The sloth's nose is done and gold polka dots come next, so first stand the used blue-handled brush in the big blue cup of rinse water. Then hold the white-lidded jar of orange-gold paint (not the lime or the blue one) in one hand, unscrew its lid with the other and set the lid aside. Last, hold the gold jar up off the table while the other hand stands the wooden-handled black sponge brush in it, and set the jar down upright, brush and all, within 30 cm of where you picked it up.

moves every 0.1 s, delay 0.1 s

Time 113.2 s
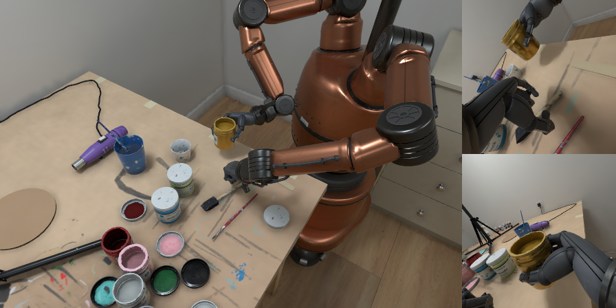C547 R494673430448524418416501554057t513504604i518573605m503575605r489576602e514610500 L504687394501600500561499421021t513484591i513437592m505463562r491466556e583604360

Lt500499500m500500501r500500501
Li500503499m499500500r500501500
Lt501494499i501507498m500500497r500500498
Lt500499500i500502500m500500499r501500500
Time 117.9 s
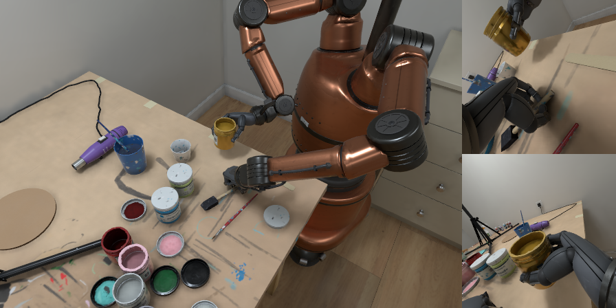C547 R494673430448524418416501554057t512504604i518573605m504575605r489576602e514610500 L503696396500600500561500421001t515473590i516455591m505463557r491466551e580610361

Lm500500498r500499498
hold
hold
L500497500m500499498r500499498
L501493500
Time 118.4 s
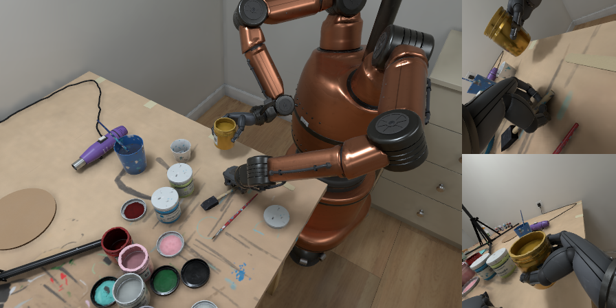C547 R494673430448524418416501554057t512504604i518573605m504575605r489576602e514610500 L504696396500600500561500421001t515473590i516455591m505463554r491465549e580610361

L501489501
L501486501
Rt503540491i499480498 L500482500
L500480500
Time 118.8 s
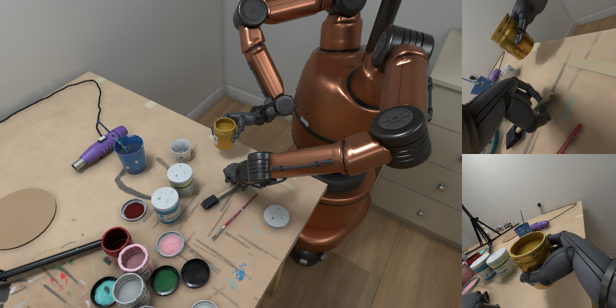C547 R494673430448524418416501554057t512504604i518573605m504575605r489576602e514610500 L504691396500600500561500421002t515473590i516455592m505462553r491464547e581605360

L500486500
hold
hold
hold
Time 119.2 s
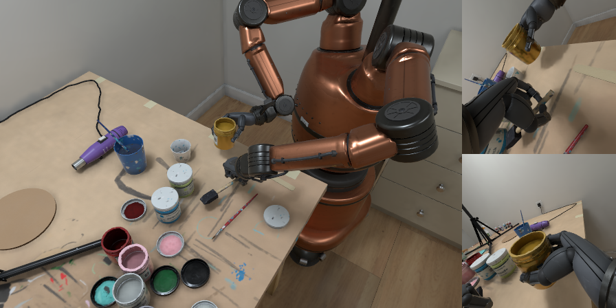C547 R494673430448524418416501554057t512504604i517573605m503575605r489576602e514610500 L504686396500600500561500421002t515473590i516455592m505462553r491464547e582603360

R501499500500499500500 L497485504502495498500
R501499501500497500500 L495469508504490496500
R500499501501497500500 L494460512506487495500
R500500501501497500500t504540491 L493458513507485495500
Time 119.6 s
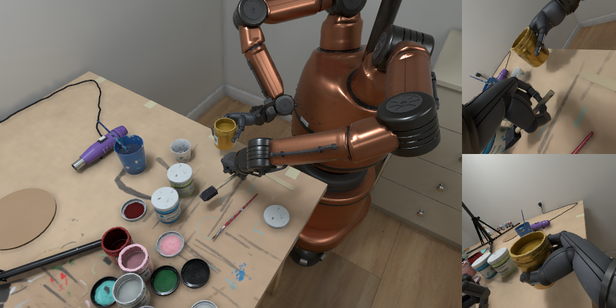C547 R494673430450524417414501552057t512504604i517573605m503575605r489576602e514610500 L503680398503600503567500426001t515473590i516455592m505462553r491464547e581597361

R500500500501496500500 L492460514508485496500
R500499501501496500500 L492466514509485497500
R500499501500497500500 L493472514509485497500
R500500500500497500500 L493476514509485498500
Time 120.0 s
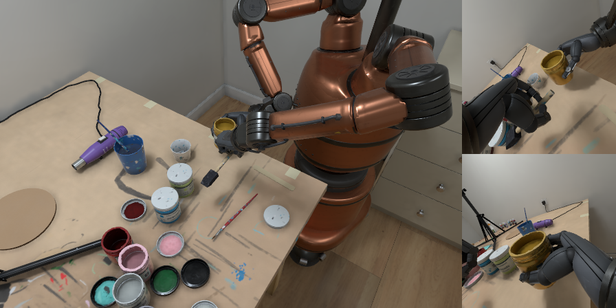C547 R494673430455525414412500547057t513504604i517573605m503575605r489576602e514608501 L499661405507598518584504445001t515473590i516455592m505462553r491464547e581582364

R500500500501497500500 L493479515510485498500
R500499500501497500500 L493482514510485499500
R500499500501496500500 L493484514510485500500
R500500501500496500500 L493486514510485500500
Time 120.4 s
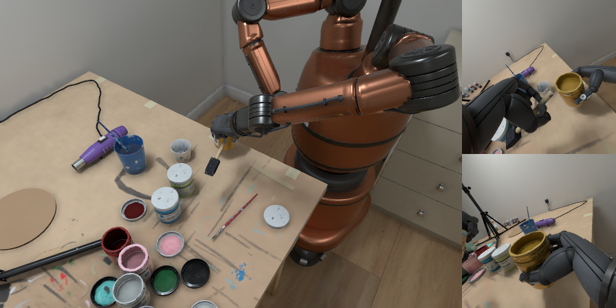C547 R494674430459526413409500542057t513504604i517573605m503575605r489576602e513606502 L496653412504594533594508467001t515473590i516455592m505462553r491464547e581575367

R501500501500497500500 L493488515510485500500
R501500500501497500500 L494489516510485500500
R500499500501496500500 L494490515511485500500
R500499500501496500500 L494491515510485501500
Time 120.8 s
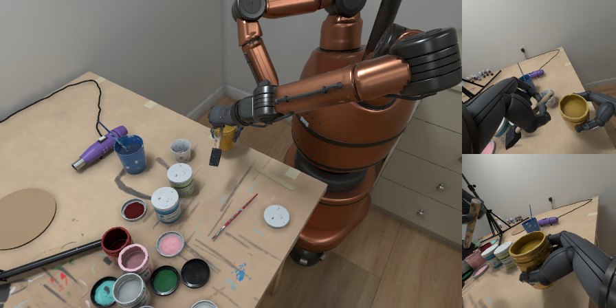C547 R495674430463527411408500538057t513504604i517573605m503575605r489576602e513606503 L493648418496589545599511488001t515472590i516455592m505462553r491464547e580571369

R500499500501497500500 L493491515510485501500
R500499500500497500500 L493492515510485501500
R500500501500497499500 L494492515510485501500
R500500501501497499500 L494492516510485501500
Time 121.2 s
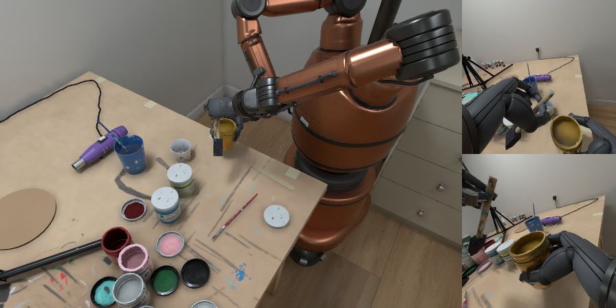C547 R494674430469528409405499533057t513504604i517573605m503575605r489576602e513604505 L489643426482580558598512515001t515472590i516455592m505462553r491464547e577565374

R501499500501496500500 L494492516510485501500e489490513
R501499500500496500500 L494492515510486501500e488491513
R500499501500497500500 L494492515510486500500e488493512
R500499500501497500500 L494492516510485500500
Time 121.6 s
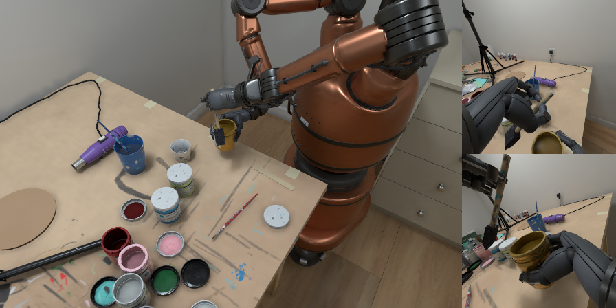C547 R495674430473528408404500528057t513504604i517573605m503575605r489576602e513603505 L486640432469571563593509536001t515472590i516455592m505462553r491464547e573562378

R500500500501497500500 L494493516510485501500
R500499500501496500500 L494493516510485501500
R500499500501496500500 L495493516510486500500i501506496r500499500
R500499500500497500500 L495493514509487501500
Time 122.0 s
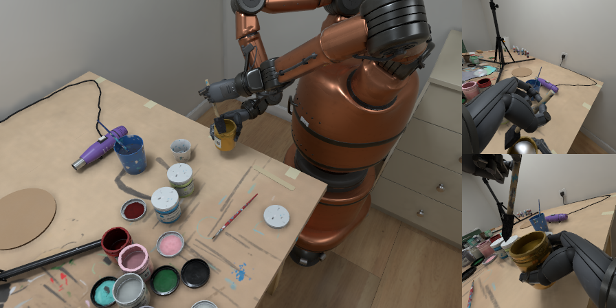C547 R495674430478529407403499523057t513504604i517573605m503575605r489576602e513601506 L483637439454561565582502557001t515472590i516455592m505462553r491464547e567561383

R500499500500497500500 L496494512507490501500
L498496509505493500500
R501499500500499500500 L499497505502496500500
R501500500
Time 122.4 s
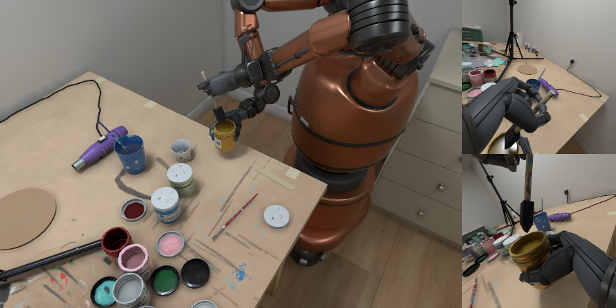C547 R495674430482530406402499519057t513504604i517573605m503575605r489576602e512600507 L481634444443553563572495569001t515472590i516455591m505462553r491464547e562561387

hold
hold
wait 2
R501498501
hold
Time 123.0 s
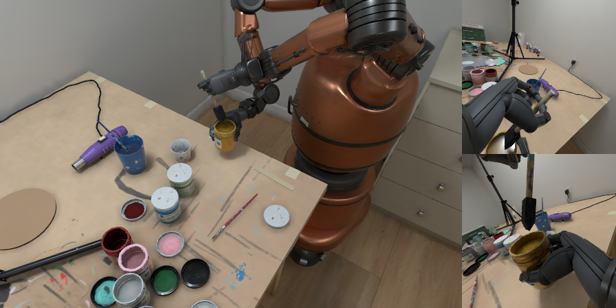C547 R495675430482530406402500519057t513504604i517573605m503575605r489576602e512601507 L480634444443553562572496570001t515472590i516455591m505462553r491464547e562561387

hold
hold
L505508497
L509517494499500499500
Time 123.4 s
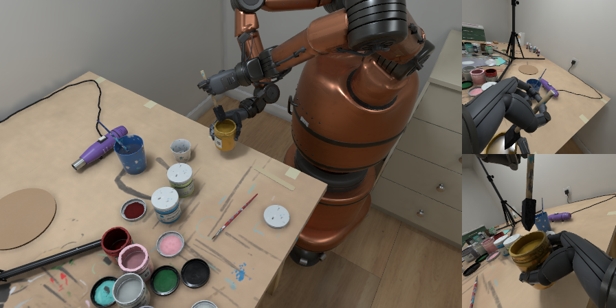C547 R495674430482530406402500519057t513504604i517573605m503575605r489576602e512600507 L481634444443553562572496569001t515472590i516455591m505462553r491464547e562561387

R501499499 L509519494498500499500
L507517495
L505516496
Rt503543489i500476497m500484498r500494500 L504515496
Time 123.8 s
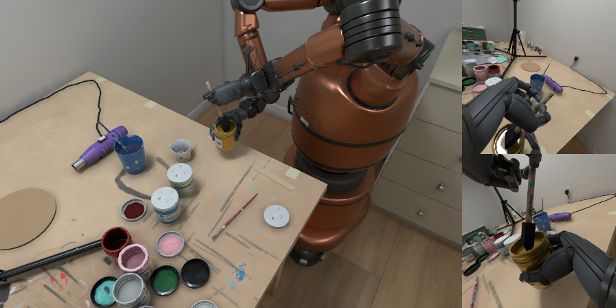C547 R495674430482530406402500519057t513504604i517573605m503575605r489576602e512600507 L484642441443555561572496570001t515472590i516455591m505462553r491464547e561566384

L504515497
L503514498
L502513499
L501512499
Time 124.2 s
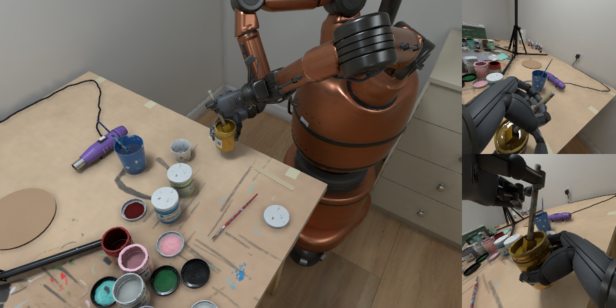C547 R495674430482530406402500519057t513504604i517573605m503575605r489576602e512600507 L485650440443555561572497570001t515472590i516455591m505462553r491464547e558573382

L501512499
L501511499
L501507500
hold
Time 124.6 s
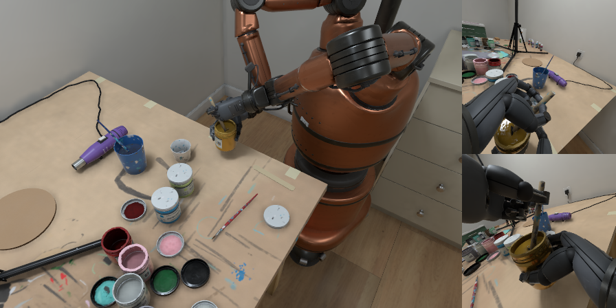C547 R495674430482530406402500519057t513504604i517573605m503575605r489576602e512600507 L486654440443555561572496570001t515472590i516455591m505462553r491464547e557577381

hold
hold
hold
L501501499
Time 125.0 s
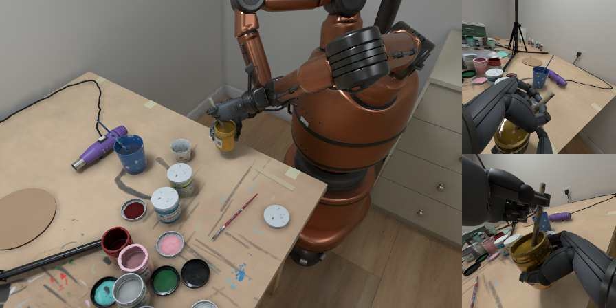C547 R495674430482530406402500519057t513504604i517573605m503575605r489576602e512600507 L486654440443555561572496570001t515472590i516455591m505462553r491464547e557578381

L502503498
L503504498
L503504498
L502504498
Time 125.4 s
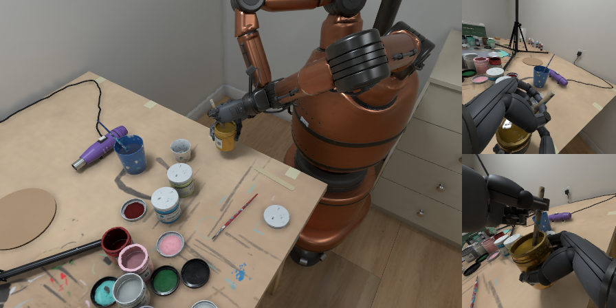C547 R495674430482530406402500519057t513504604i517573605m503575605r489576602e512600507 L486656439443555561572496570001t515472590i516455591m505462553r491464547e557578380

L502504498
L502504498
L500499500
hold
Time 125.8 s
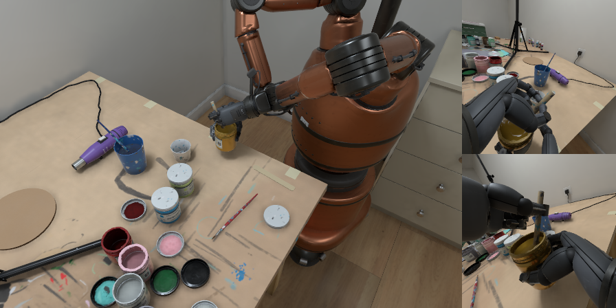C547 R495674430482530406402500519057t513504604i517573605m503575605r489575602e512601507 L487657438443555561572496570001t515473590i516455591m505462553r491464547e557580379

R500499501 L500499501
hold
hold
hold
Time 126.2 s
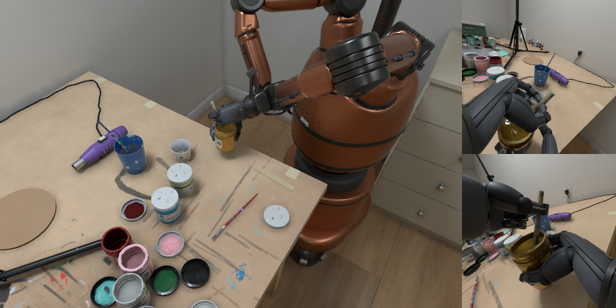C547 R495674430482530406402500519057t513504604i517573605m503575605r489576602e512601507 L487657439443555561572496570001t515473590i516455591m505462553r491464547e557580380

hold
hold
L500500501
L499501502
